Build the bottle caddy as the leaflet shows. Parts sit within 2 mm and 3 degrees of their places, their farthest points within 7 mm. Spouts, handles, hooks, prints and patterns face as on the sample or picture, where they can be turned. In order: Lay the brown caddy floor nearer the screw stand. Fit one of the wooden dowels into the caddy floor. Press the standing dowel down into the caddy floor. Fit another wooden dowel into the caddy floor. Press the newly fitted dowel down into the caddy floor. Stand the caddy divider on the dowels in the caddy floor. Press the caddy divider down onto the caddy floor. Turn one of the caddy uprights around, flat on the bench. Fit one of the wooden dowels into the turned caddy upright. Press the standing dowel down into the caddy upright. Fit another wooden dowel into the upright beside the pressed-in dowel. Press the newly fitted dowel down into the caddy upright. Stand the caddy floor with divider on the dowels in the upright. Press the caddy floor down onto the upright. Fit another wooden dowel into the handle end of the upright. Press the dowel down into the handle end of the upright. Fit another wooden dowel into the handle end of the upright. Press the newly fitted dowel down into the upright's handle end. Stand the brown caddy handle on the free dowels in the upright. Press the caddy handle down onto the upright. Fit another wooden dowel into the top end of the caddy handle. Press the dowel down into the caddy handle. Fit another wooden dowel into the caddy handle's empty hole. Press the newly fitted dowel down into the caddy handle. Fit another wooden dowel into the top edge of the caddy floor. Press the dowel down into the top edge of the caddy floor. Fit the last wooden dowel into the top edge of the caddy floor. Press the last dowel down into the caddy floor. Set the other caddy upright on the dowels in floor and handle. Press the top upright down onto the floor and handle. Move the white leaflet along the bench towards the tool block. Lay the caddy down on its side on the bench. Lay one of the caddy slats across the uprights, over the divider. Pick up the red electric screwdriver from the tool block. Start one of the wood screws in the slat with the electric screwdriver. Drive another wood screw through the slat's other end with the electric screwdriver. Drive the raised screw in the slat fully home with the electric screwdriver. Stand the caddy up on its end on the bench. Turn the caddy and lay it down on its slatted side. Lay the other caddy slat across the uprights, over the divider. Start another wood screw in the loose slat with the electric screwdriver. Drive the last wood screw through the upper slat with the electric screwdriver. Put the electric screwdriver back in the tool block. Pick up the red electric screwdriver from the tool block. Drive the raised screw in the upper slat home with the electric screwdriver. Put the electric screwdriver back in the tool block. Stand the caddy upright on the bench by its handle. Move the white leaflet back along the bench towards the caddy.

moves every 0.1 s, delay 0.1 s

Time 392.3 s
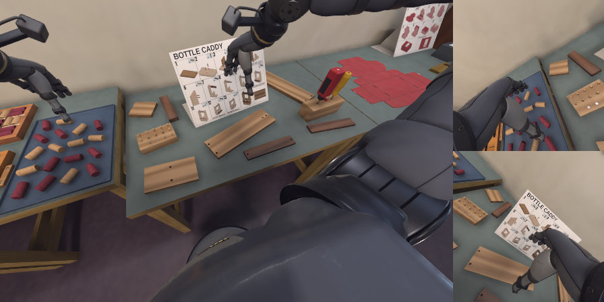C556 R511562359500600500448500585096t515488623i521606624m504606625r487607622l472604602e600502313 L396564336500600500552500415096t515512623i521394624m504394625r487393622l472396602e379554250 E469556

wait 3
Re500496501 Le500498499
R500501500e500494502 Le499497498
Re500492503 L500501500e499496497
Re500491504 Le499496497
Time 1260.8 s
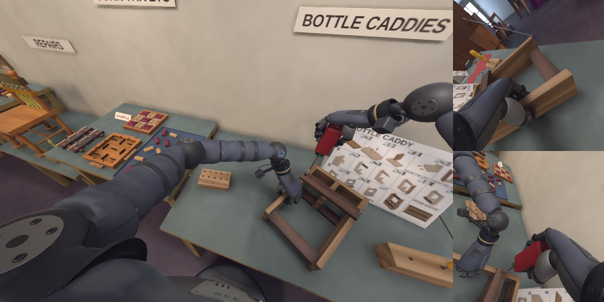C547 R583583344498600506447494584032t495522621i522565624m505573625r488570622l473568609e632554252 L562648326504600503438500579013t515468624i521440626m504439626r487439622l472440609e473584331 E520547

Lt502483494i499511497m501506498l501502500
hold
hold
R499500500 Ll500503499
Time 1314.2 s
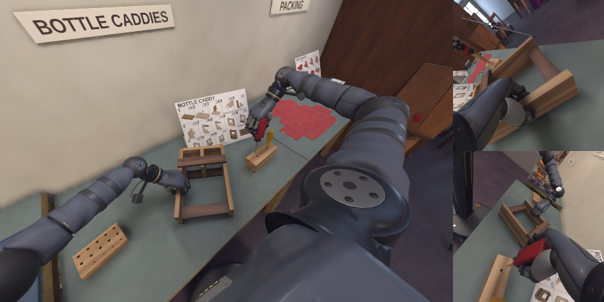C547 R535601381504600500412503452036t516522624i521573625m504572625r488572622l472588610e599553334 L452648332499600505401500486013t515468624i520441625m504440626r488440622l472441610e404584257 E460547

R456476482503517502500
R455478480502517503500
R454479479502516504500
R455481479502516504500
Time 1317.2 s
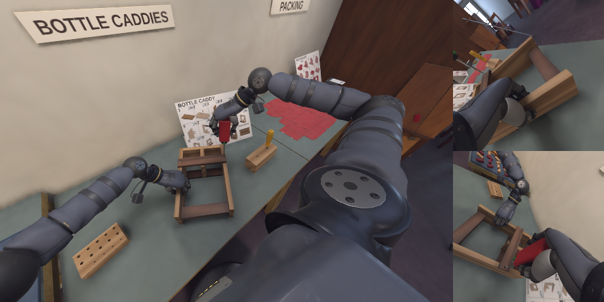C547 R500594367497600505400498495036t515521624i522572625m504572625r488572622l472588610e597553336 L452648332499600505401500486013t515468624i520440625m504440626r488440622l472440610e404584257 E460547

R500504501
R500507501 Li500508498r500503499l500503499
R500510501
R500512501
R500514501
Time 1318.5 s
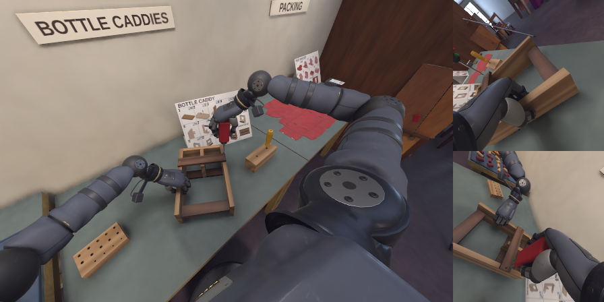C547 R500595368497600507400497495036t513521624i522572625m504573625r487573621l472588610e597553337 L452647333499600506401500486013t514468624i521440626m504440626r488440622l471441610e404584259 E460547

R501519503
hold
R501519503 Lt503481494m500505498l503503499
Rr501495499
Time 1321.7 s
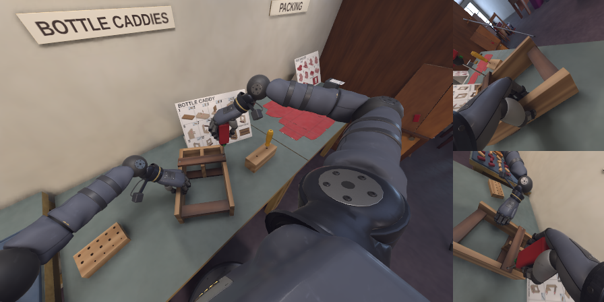C547 R499598368496600507400497494036t508522623i522571625m505574625r488576621l472588610e597554337 L452647334499600506401500486013t515468624i521440626m504440626r487440622l472440609e404584259 E460547

R502519504
R502519504
hold
R501520505 Lr500504498l499500500
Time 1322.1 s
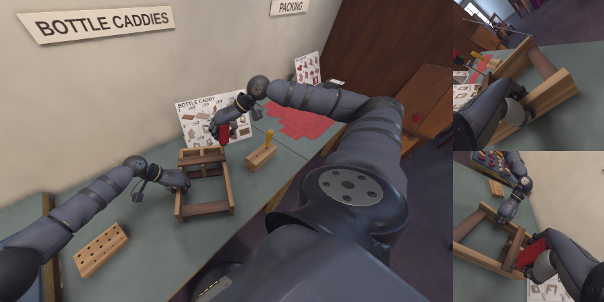C547 R499599368496600507400497494036t507522622i522570625m505575625r488577622l472588610e597554337 L452647334499600506401500486013t515468624i521440626m504440626r487440622l472440609e404584259 E460547

hold
hold
hold
R502519504 Ll501501500
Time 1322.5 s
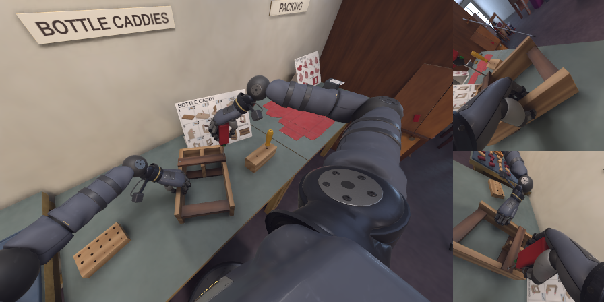C547 R499599368496600507400497494036t506522622i522570625m505575625r488577622l472588610e596554337 L452647334499600506401500486013t515468624i521440626m504440626r487440622l471440609e404584259 E460547

R502520504
hold
R502520505
hold
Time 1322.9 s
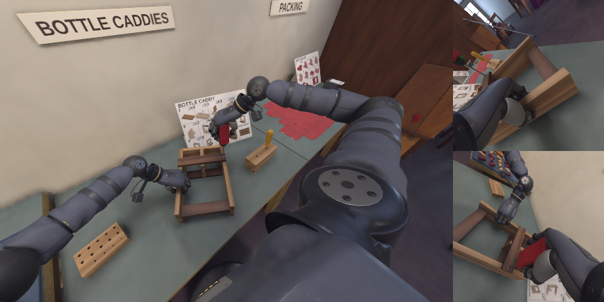C547 R499599368496600507400497494035t506522622i522570625m505575625r488577622l472588610e597554337 L452647334499600506401500486013t515468624i521440626m504440626r487440622l472440609e404584259 E460547

R502520505
hold
R502521505
hold
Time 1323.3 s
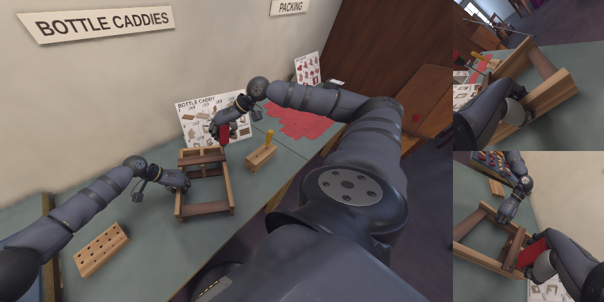C547 R499599368496600507400497494035t506522622i522570625m505575625r488577622l472588610e597554337 L452647334499600506401500486013t515468624i521440626m504440626r487440622l472440609e404584259 E460547

hold
hold
hold
hold
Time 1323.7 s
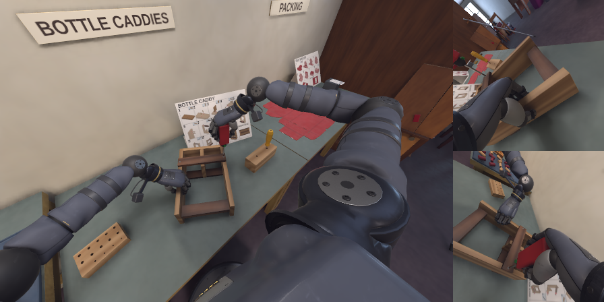C547 R499600368496600507400497493035t503522622i522568625m505574625r488577622l472588610e597554337 L452647334499600506401500486013t515468624i521440626m504440626r487440622l472440609e404584259 E460547

Rt514534490r500495499
hold
R502520504
R502521504
hold
R502522505
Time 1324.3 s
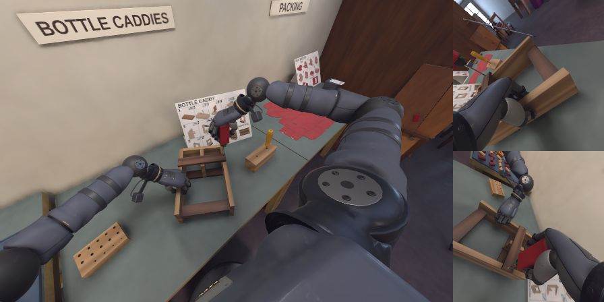C547 R499600368496600507400497494035t502522622i522568624m505574625r488578621l472588610e597554338 L452647334499600506401500486013t515468624i521440626m504440626r487440622l472440609e404584259 E460547

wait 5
R501511503499501499500
R501502500500500500500
R500499501 Lt504482494r501504498l499501500
R500497502
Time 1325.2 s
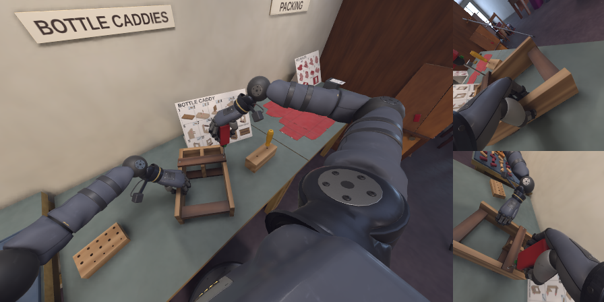C547 R500599366496600507400497492035t504522622i522569625m505574625r488577621l472588610e597554336 L452647332499600505401500486013t516468624i521440626m504440626r487440621l472440609e404584257 E460547

R500493501
R500489500
R500486500t507534489i498481494 Lr501503499l499501500
R500487500t504534489i498480494
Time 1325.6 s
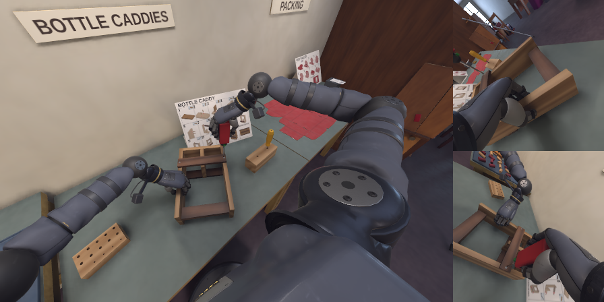C547 R500595366496600507400497494036t509522623i522571625m504574626r487576621l472588610e598553335 L453648332499600505401500486013t516468624i521440626m504440626r488440621l471440609e404584257 E460547

R500492500
hold
R500499500t504533489
hold
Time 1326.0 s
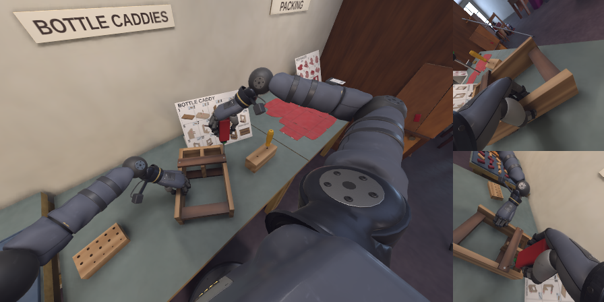C547 R500593366496600507400497494036t507522623i521571625m504574626r487576621l472588610e597553335 L452648332499600505401500486013t516468624i521440626m504440626r488440621l471440609e404584257 E460547

Lt502482494r500502499l500502500
Rt503533489m501488496
hold
hold
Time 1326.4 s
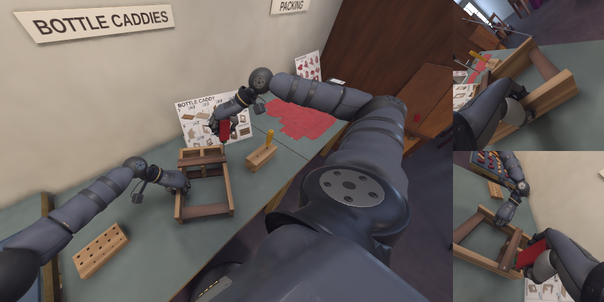C547 R500593366496600507400497494036t505522623i521571625m505575626r487577621l472588610e597553335 L452648332499600505401500486013t516468624i521440626m504440626r488440621l472441610e404584257 E460547

R499500499
Rt504532489i500481494r502496500
R499500500
hold
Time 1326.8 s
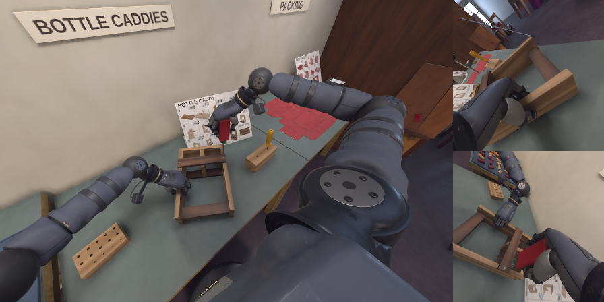C547 R500593366496600507400497494035t504522622i522570625m505575626r488578622l472588610e597553336 L452648332499600505401500486013t516468624i521440626m504440626r488440621l472441610e404584257 E460547

Rt503532490i498482495
Lt501482494l501502500
Lt501491498i500504499m500503499r500501500l500501500
Lt501500500i500501500m500501500r500501500l499500500
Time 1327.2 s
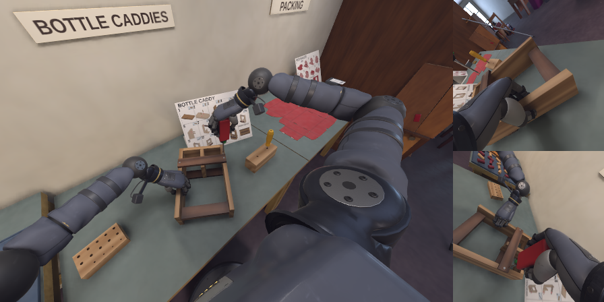C547 R500593366496600507400497494035t502522622i522569625m505574625r488578622l472588610e597553336 L452648332499600505401500486013t516469624i521440626m504440626r488440621l472441610e404584257 E460547

Lt500501500i500498500m500498500r500498500l500498500
Lt500502500i500497500m500497500r500497500
Lt500503500i500496500m500496500r500495500l500496500
Lt500507500i500491500m500492500r500492500l500490499
